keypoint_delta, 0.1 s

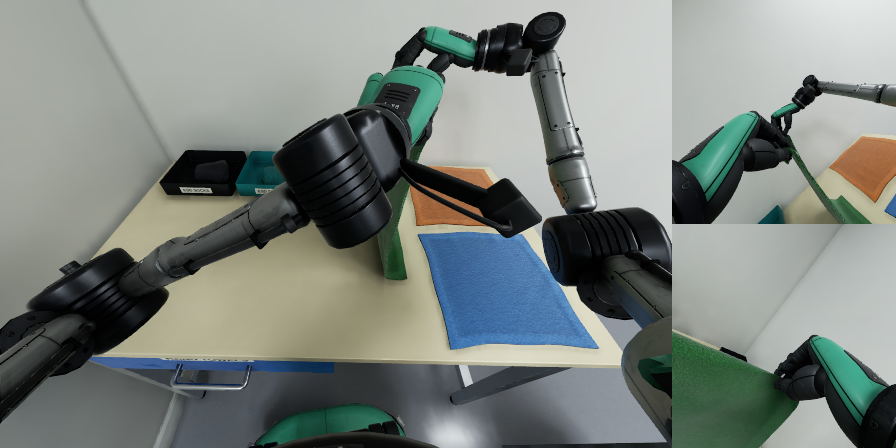R 127 163 541, -61 75 25, -69 -66 29, 0, tips 15 38 125, 21 53 127, 2 52 127, -13 48 122, -28 49 110. L 107 154 306, 31 69 65, -31 72 -62, 0, tips 14 -46 124, 23 -54 127, 2 -49 126, -12 -47 121, -28 -49 109. Base. Head -8 42. Camera 1329, 1 73 68, 100 -1 0

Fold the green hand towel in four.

R476522500500501498500501498t507544474i498473487m503485492r500500500l500500500 L480516506491514485495510493t507458475i495528486m504514492r500500500l500500500 B500500500
